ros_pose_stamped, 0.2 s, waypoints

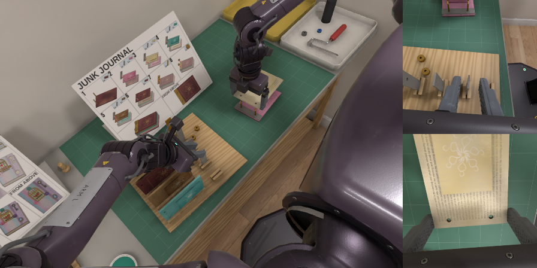R 438 -236 86, 0 1 -100, -100 0 0, 105. L 430 33 139, -10 -63 -77, -99 15 0, 26. Base. Camera 118 250 831, 41 -33 -85, -77 -63 -13
right_pose: {position: {x: 0.4378, y: -0.2358, z: 0.0861}, orientation: {x: -0.708, y: 0.706, z: 0.002, w: 0.003}}
right_gripper: {position: 0.1046}
left_pose: {position: {x: 0.4300, y: 0.0332, z: 0.1386}, orientation: {x: 0.612, y: -0.714, z: 0.221, w: 0.259}}
left_gripper: {position: 0.0261}
base: {forward: 0.0000, left: 0.0000, turn_left: 0.000}

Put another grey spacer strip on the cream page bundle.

right_pose: {position: {x: 0.4369, y: -0.2359, z: 0.0703}, orientation: {x: -0.708, y: 0.706, z: 0.002, w: 0.002}}
right_gripper: {position: 0.0900}
left_pose: {position: {x: 0.4301, y: 0.0330, z: 0.1139}, orientation: {x: 0.612, y: -0.714, z: 0.222, w: 0.259}}
